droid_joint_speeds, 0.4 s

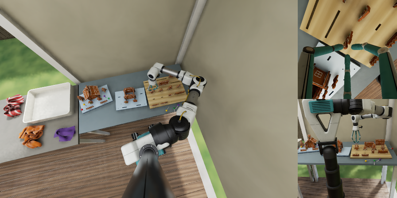R joints 65 57 -79 94 -105 81 45, 496 -273 122, 0 0 -100, -99 14 0, 23, tips 0 -19 200, 16 9 199, -15 9 199. Torso joints 524. Base. Camera 26 -33 1185, 33 -14 -93, -40 -92 0

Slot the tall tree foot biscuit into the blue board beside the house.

[-0.03, 0.01, 0.00, -0.01, 0.00, -0.04, 0.00, 0.86, 0.000, 0.000, 0.000, 0.000, 0.000, 0.000, 0.000, 0.000, 0.000, 0.000, 0.000, 0.000, 0.000]
